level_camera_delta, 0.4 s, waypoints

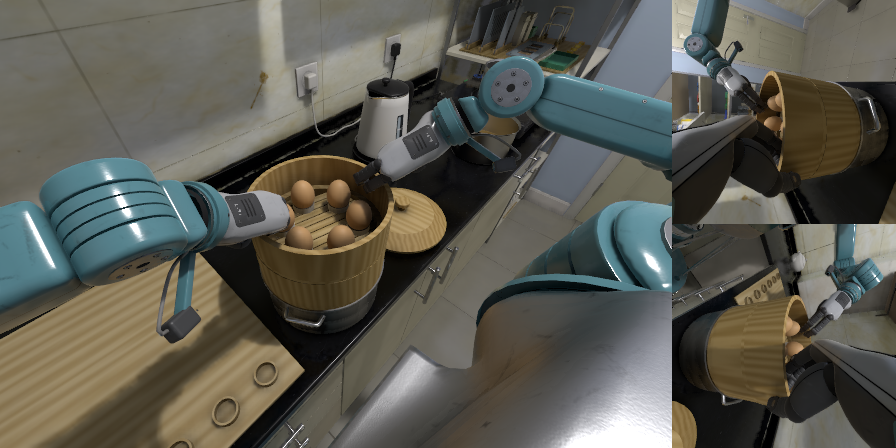R 69 314 407, -32 81 50, -84 -1 -54, 18, tips 15 30 124, 21 63 125, 5 63 125. L -117 314 288, -32 81 50, -84 0 -54, 19, tips 15 -30 125, 21 -63 126, 4 -64 125. Base. Head -46 46. Camera 546, 0 72 70, 100 0 0

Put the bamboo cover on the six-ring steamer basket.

R500484500500500500501t500500500i500500500m500500500 L500481500t500500500i500500500m500500501 B500500500 E501500
